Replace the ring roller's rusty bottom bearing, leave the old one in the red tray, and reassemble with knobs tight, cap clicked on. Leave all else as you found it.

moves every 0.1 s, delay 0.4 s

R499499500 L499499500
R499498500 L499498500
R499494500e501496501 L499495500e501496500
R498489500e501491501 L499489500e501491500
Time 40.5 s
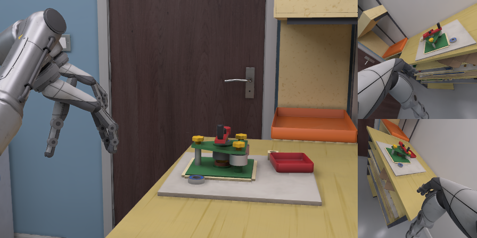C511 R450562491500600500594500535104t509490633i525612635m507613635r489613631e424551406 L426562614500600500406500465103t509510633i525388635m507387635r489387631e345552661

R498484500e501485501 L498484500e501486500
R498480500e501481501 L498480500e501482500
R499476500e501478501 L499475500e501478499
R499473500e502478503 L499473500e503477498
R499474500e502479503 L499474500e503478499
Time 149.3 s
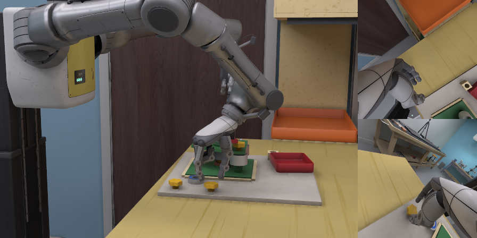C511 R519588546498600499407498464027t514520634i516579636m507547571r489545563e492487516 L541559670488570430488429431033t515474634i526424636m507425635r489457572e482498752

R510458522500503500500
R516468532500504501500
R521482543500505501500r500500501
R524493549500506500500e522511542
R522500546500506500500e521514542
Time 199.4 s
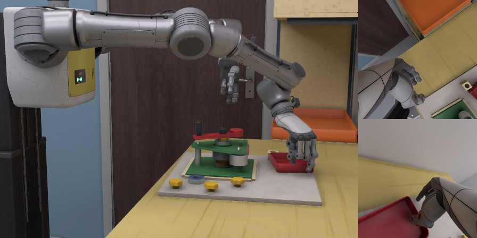C511 R584596584501600498551498414027t514521634i517580635m507547580r489544571e504505566 L541559670488570430488429431033t515474634i526424636m507425635r489457572e483498752

R497498488
R497499490
R497499494
hold
Rt500501499
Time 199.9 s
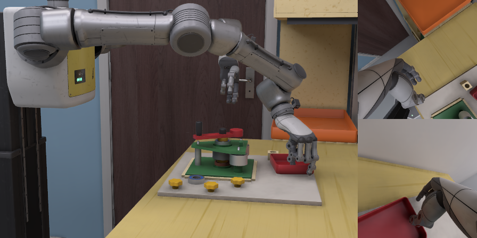C511 R583596578501600498551498414027t514521634i517580635m507547580r489544571e504502561 L541559670488570430488429431033t515474634i526424636m507425635r489457572e482498752

hold
hold
hold
hold
Rt500500501
hold
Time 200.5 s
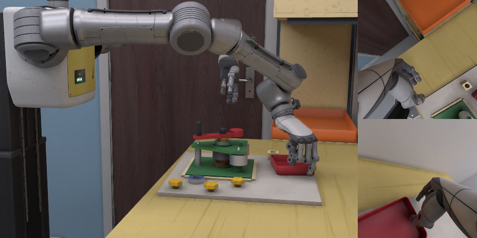C511 R583596577501600498551498414026t514522634i517580635m507547580r489544571e504502560 L541559670488570430488429431033t515474634i526424636m507425635r489457572e482498752

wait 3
R498493500 L498501494
R498487501 L497503488499499500500
R498477501 L495507479498499500500
R496471501501501500500 L494510472497499500500
R491470498504504502500 L493512468496500501500
R484478494507506504500 L492512467496500501500
R476484489511509506500 L492512466496499500500
R467488484515511507500 L493512465496499500500
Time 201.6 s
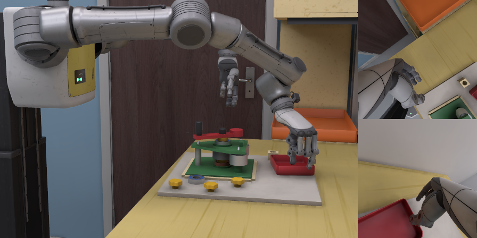C511 R582588578501600499551498414026t514522634i517580635m507547580r489544571e504495558 L540562662489569428489427432033t515474634i526424636m507425635r489457572e486501750

R459488480519514507500 L493512466496499501500
R452488478523516508500e481486436 L493512466495499501500
R447490481526518508500 L492512466495499500500
R444493487528519507500 L492512467496500500500
R444499496529520505500 L493513467496499500500
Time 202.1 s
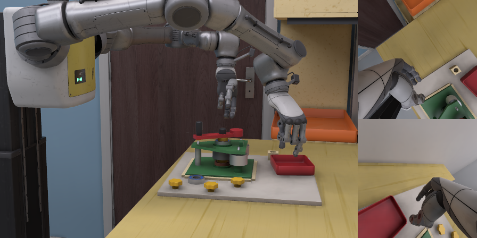C511 R569580573494598520535521409026t514522634i517580635m507547580r489544571e500485539 L537568644489563423491422438033t515474634i526424636m507425635r489457572e494509743

R446504504528519503500 L494512467496499500500
R453507508525517501500 L493512468496499500500
R459507509522515500500e470516460 L493512470496499501500
R466506507518512499500e475514470 L495509477
R473504506514509499500 L496505485498500500500
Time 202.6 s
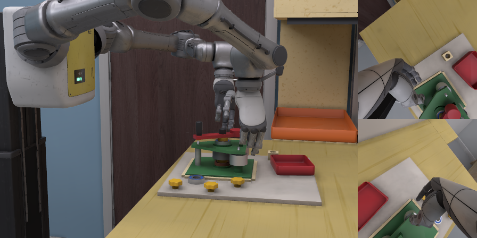C511 R542577570500577564503564423026t514522634i517580635m507547580r489544571e484483504 L535575627489557418492418444033t515474634i526424636m507425635r489457572e501519734

R482502505510506499500 L497502493
R488501503506503500500
R494501502503502500500 L500499501
hold
hold
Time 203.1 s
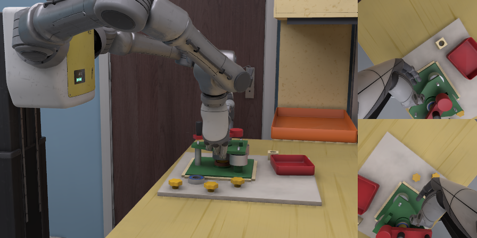C511 R527579574516555582491583446026t514522634i517580635m507547580r489544571e472489489 L533579616489553416493415447033t515474634i526424636m507425635r489457572e505526727

hold
hold
hold
L499499501
R499499501
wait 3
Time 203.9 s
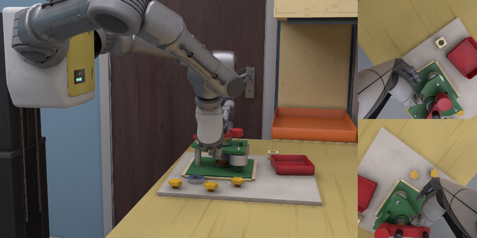C511 R526579574517553583490585448026t514522634i517580635m507547580r489544571e471490488 L533579616489553416493415447033t515474634i526424636m507424635r489457572e505526727

R499505502t501504500i500497500 L498505498t500499500i500501500
R500510505t501505500i500496500 L498510495t500493499i500504499m500503499r500500498
R502512512i500496500 L497512488t500499500i500501500m500501500r500500499
R504510518i500499500 L497510482t500493499i499504499m500504499r500500498
R503506519t500506499i500495499m500500499r500500499 L496507481t499503501i500499501m500499501r500500501e505518483
R502502515t500501500i499498500m500501500r500499500 L496502485e502521485
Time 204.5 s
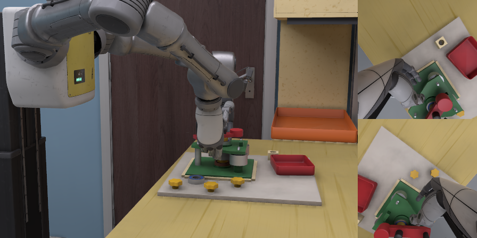C511 R526581576517553583490585448022t514525634i517578635m507547580r489544571e473491489 L532581615489553416493415447031t515472634i526425635m507425635r489456571e505527726

R500499509t500503499i500497500r500500499 L497500492e500515491
Rt500497500i500500501m500500501r500500501
L499499500
hold
Rt500499501i500498500 Lt500497500i500504500m500502500
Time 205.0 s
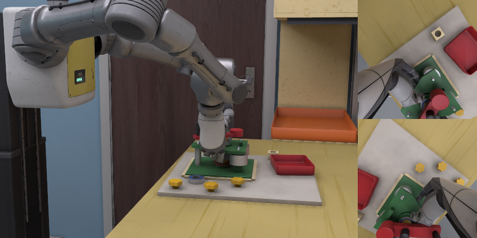C511 R528584583517553583490585448016t515529634i516575635m507547580r489543571e479493494 L532584607489553416493415447031t515473634i526425636m507426635r489456571e507535719

Rt501504501i500494500 Lt501494500i500507500m500505500
Rt501505500 Li500507500m500505500
Rt501506500i500493500 Lt501495500i500507499m500506500
R499500500t500501500i500493500 Lt501495500i500507499m500506500
Ri500493500 Li500506500m500506500
Rt500500499i501493499 Lt501496500i500505500m500506500
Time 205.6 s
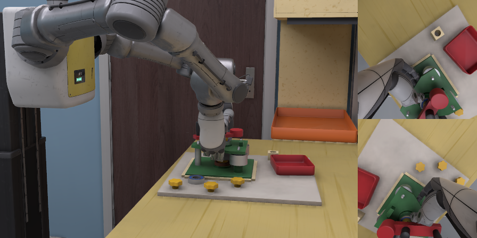C511 R528584583517553583490585448014t515529635i517571636m507547580r489543572e479493495 L532584607489553416493415447023t515469634i526430636m507429636r489456571e507535719

Rt501505499i501496499 Lt501496500i500499500m500506500
Rt501511497i501492497m500500499r500500498 Lt501495500m500506500
Rt501514497i501490496m500500497r500500497 Lt500497499i499504499m500502499
Rt502515497i502489496m500500496r500500497 Lt501491497i499508498m499505497r500500498
Rt501515497i502488496r500500497 Lt501485494i498511497m499508495r500500497
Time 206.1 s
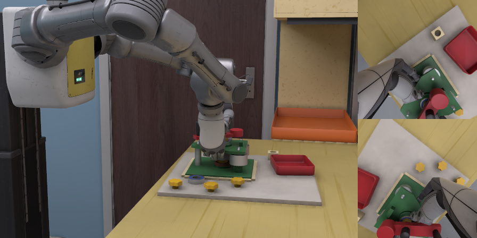C511 R528584583517553583490585448011t515528635i517563636m507547580r489543572e479493494 L532585607489553416493415447009t516463635i526437636m507437636r489456571e507535720

Rt502516496i502487496m500500497r500500497 Lt501483494m499509495r500500497
Rt502517495i502486495m500500497r500500497 Lt501484494i498510497r500500497
Rt502519495i503485495m500500497r500500497 Lt501485495r500500497
Rt502520495i503484494m500500497r500501497 Lt501485495r500500497
Rt502520494i503483493m500500497r500501497 Lt501485495r500499497
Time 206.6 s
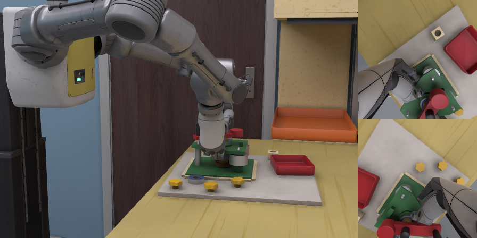C511 R528584583517552583490585449009t515530635i517563635m507547576r489543568e478493494 L532585607489553416493415447005t517461634i526438636m507439636r489456569e507535720

Rt502520494m500500497r500501497 Lt501485495r500499497
Rt502520494m500500497r500501498 Lt501485495r500499497
Rt502520494m500501497r500501498 Lt501485495r500499497
Rt502520494r500502499 Lt501485495
Rt502520494m500501498 Lt500485495r500499498
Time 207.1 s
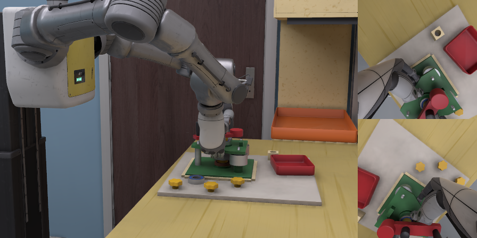C511 R528584583517552584490585449009t515530635i518562635m507547572r489544563e478493494 L532585607489553416493415448005t517460634i526439636m506439636r489456564e507536720

Rt502520494 Lt500485495r500499499
Rt502520494 Lt500485495
Rt502520494i502483494 Lt500485495
Rt502520494 Lt500485495
Rt502520494 Lt500485495
Rt502520494 Lt500485495
Rt502520494 Lt500485495
Rt502520494 Lt500485495
Rt502520494 Lt500485495
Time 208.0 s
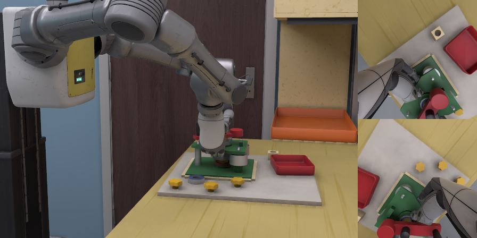C511 R528584583517552584490585449009t515530635i517562636m507549567r489547561e478493494 L532585607489553416493415448005t517461634i526439635m506439635r489454560e507536720

Rt502520494 Lt500485495
Rt502520494 Lt500485495
Rt502520494 Lt499485495
Rt502520494 Lt499485495
Rt502520494 Lt499485495
Rt502520494 Lt499485495
Rt502520494 Lt499485495
Rt502520494 Lt499485495
Rt502520494 Lt499485495
Rt502520494 Lt499485495
Rt502520494 Lt499485495i498510496
Rt502520494 Lt499486495
Rt502520494 Lt499486495
Rt502520494 Lt499485495
Rt502520494 Lt498485495
Rt502520494 Lt498486495
Rt502520494 Lt498486495
Rt502520494 Lt498486495
Rt502520494 Lt498486495
Rt502520494 L499498500t498486495
R499498500t502520494 L499496500t498486495
R499495500t502520494 L499494500t498486495
R499492501t501512496 L499492500t498486495e501500499
R499488501t500508498 L498489501t497487495e500503499
R498485501t499506498 L498486501t497488496i498512496m500510495e500503498
R498484500t499505498i503482493 L498484501t497489496e500503498
R498481499t499505498 L498481502t497490496e500504497
R498480499t499505498 L498480501t497489496e500507495
